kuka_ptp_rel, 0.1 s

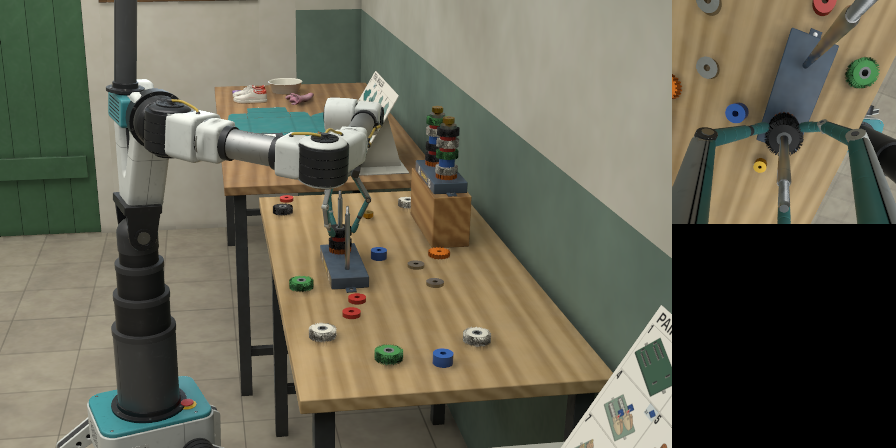R joints 89 57 -84 111 -93 92 82, 464 -203 89, 0 0 -100, -88 47 0, 50, tips 0 -31 199, 27 16 199, -27 16 199. Torso joints 302. Base. Camera -484 -2219 917, 40 85 -34, 91 -42 0

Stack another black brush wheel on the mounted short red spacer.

GRIP(37.2)
SET_thumb({thumb_x 0.0, thumb_y -10.0, thumb_z 2.0})
SET_index({index_x 12.0, index_y 7.0, index_z 4.0})
SET_middle({middle_x -13.0, middle_y 7.0, middle_z 4.0})
